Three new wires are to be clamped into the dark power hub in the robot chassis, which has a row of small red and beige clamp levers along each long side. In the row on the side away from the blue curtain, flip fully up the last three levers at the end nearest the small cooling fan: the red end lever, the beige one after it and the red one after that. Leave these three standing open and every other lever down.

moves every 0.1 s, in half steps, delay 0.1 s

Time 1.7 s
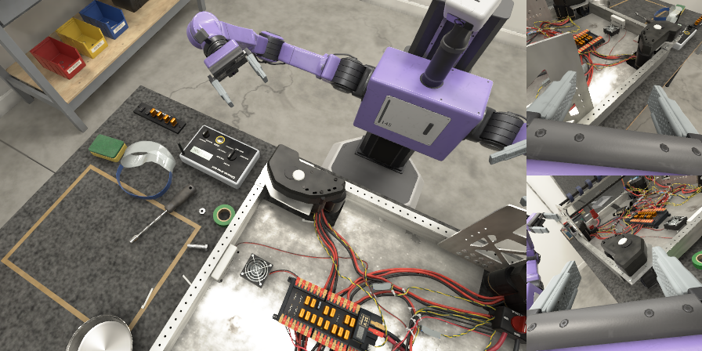C562 R487647386555517418418531452094e500692480 L619643322411541479484515598094e727678346

hold
R500496500 L500496500
R500486500e500486500 L500486500e500486500
R500468500e500470500 L500470500e500470500
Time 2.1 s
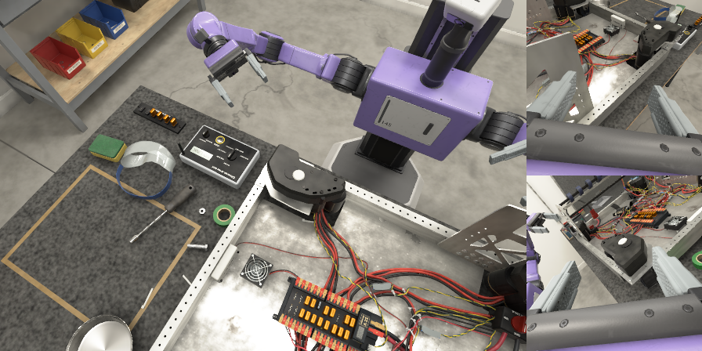C562 R487647386555517418418531452094e500692480 L619643322411541479484515598094e727678346

R500450500e500452500 L500450500e500452500
R501436501e500440497 L501436501e497440500
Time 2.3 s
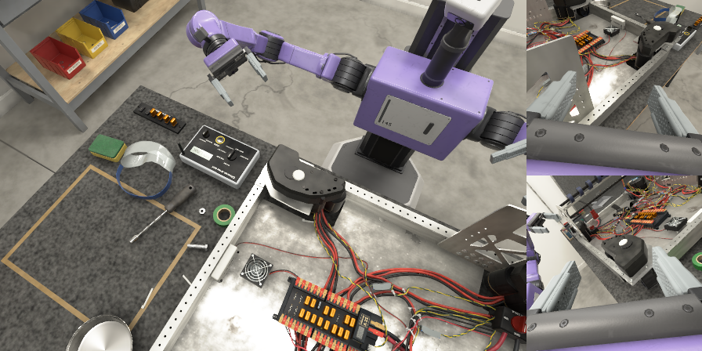C562 R487646386555517418418531452094e500690479 L618641322411541479484515598094e727676346

R500436500e500440497 L500436500e497440500
R500440500e500442497 L500438500e497442500
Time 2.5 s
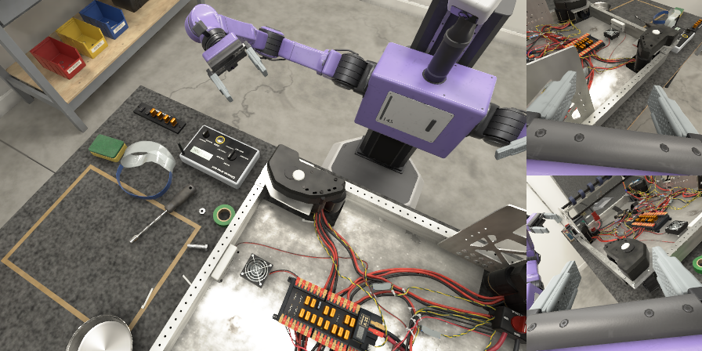C562 R487641386555517418418531452094e500685479 L619637322411541479484515598094e727672346

R500446500e499448499 L500446500e499448499
R500448500e500448500 L500446500e500448500
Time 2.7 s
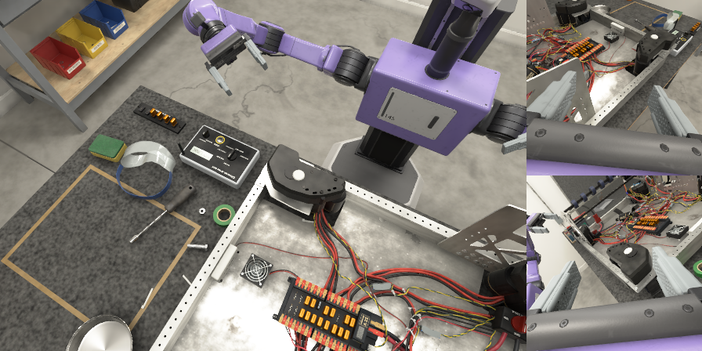C562 R487636386555517418418531452094e500681479 L619632322411541479484515598094e727667346

R500450500e500450500 L500450500e501450499
R500446500e500446500 L500446500e500446500
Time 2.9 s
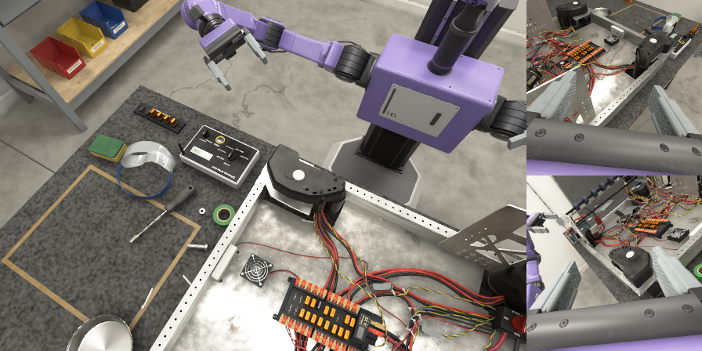C562 R487631386555517418418531452094e500675479 L619627322411541479484515598094e727661346

R500446500e500446500 L500448500e500446500
R500446500e500446500 L500446500e501446501
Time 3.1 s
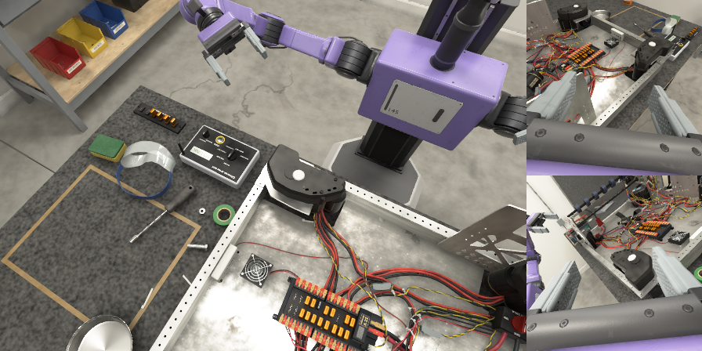C562 R487628386555517418418531452094e500673479 L619623322411541479484515598094e727659346

R500446500e500446500 L500446500e500446500
R500448500e500446500 L500446500e500446500
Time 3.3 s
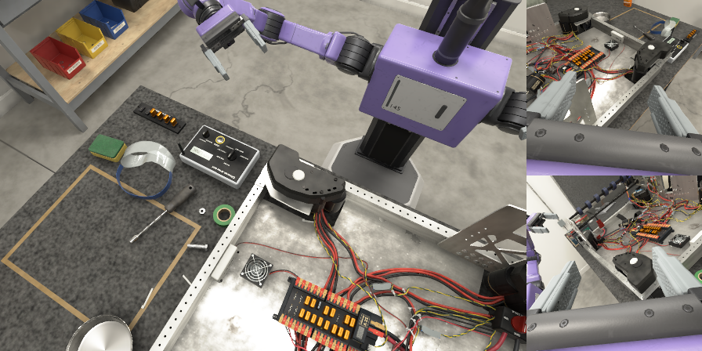C562 R487623386555517418418531452094e500668479 L619619322411541479484515598094e727654346

R500454500e501450504 L500454500e503452500
R501466499e501462507 L500468500e504462501
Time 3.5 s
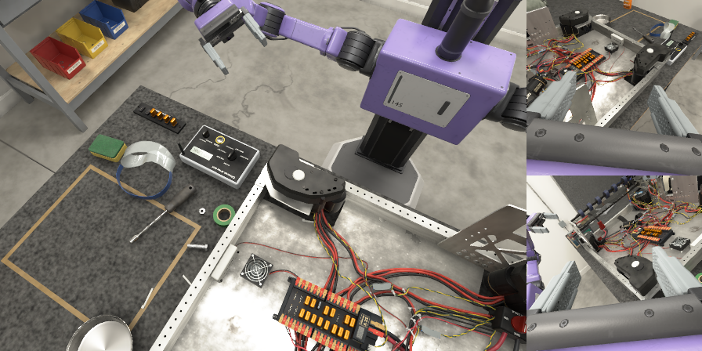C562 R487619386555517418418531452094e500664479 L619615322411541479484515598094e727650346

hold
hold
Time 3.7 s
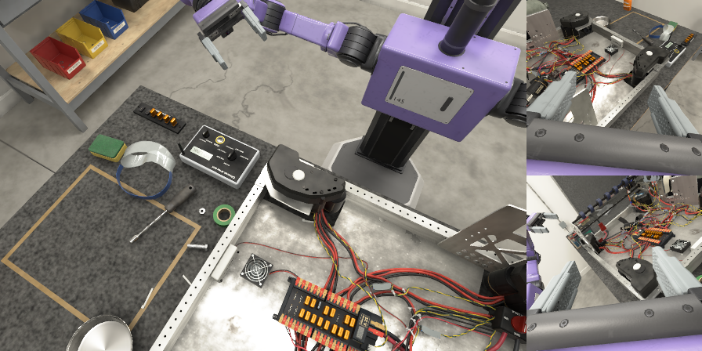C562 R487616386555517418418531452094e500660479 L618612322411541479484515598094e727646346

hold
L500498500
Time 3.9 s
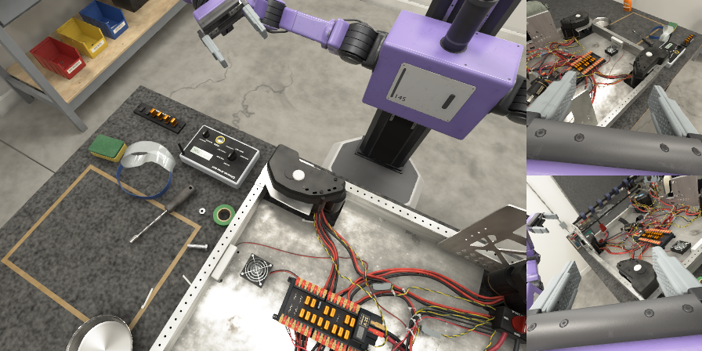C562 R487615386555517418418531452094e500659480 L619611322411541479484515597094e727645346

hold
hold
